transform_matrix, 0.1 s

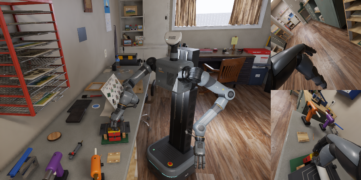R 631 68 865, 0 0 -100, 98 22 0, 16, tips 14 31 122, 25 61 124, 6 65 125, -13 40 59. L 241 435 634, 0 -1 -100, -71 -70 1, 96, tips 17 13 122, 29 -106 123, 6 -107 125, -18 -107 121. Base. Camera 1057 924 1568, -51 -76 -41, -82 57 -4
right matrix: -0.221 0.975 -0.002 0.631 0.975 0.221 0.001 0.068 0.001 -0.002 -1.000 0.865; gripper: 0.016; thumb: 0.014 0.031 0.122; index: 0.025 0.061 0.124; middle: 0.006 0.065 0.125; ring: -0.013 0.040 0.059
left matrix: 0.703 -0.711 -0.002 0.241 -0.711 -0.703 -0.005 0.435 0.002 0.005 -1.000 0.634; gripper: 0.096; thumb: 0.017 0.013 0.122; index: 0.029 -0.106 0.123; middle: 0.006 -0.107 0.125; ring: -0.018 -0.107 0.121
base: 0.000 0.000 0.000

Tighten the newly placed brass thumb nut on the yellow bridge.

right matrix: 0.099 0.995 0.007 0.632 0.995 -0.099 -0.001 0.066 0.000 0.007 -1.000 0.866; gripper: 0.001; thumb: 0.019 0.055 0.113; index: 0.024 0.051 0.120; middle: 0.006 0.051 0.119; ring: -0.013 0.041 0.057
left matrix: 0.703 -0.711 -0.002 0.241 -0.711 -0.703 -0.004 0.435 0.002 0.004 -1.000 0.634
